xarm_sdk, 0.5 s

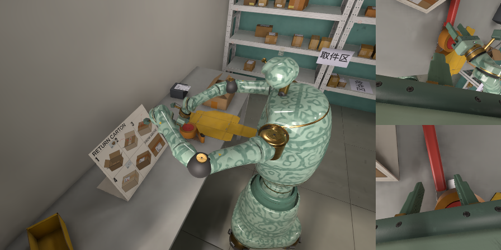R 661 38 825, 40 10 -91, 25 -97 0, 56. L 590 220 986, 13 -57 -81, 17 -79 58, 0. Base. Camera 117 970 1725, 34 -69 -63, -90 -44 0
right.set_servo_cartesian([660.9, 38.4, 824.6, 179.9, -24.6, 14.6])
right.set_gripper_position(430)
left.set_servo_cartesian([589.8, 220.2, 986.4, 144.3, -0.5, 12.2])
left.set_gripper_position(0)
base.move(0.0, 0.0, 0.0)

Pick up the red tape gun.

right.set_servo_cartesian([684.1, 44.4, 780.6, 179.8, -25.1, 15.5])
left.set_servo_cartesian([590.2, 220.2, 986.0, 144.3, -0.4, 12.2])
left.set_gripper_position(9)
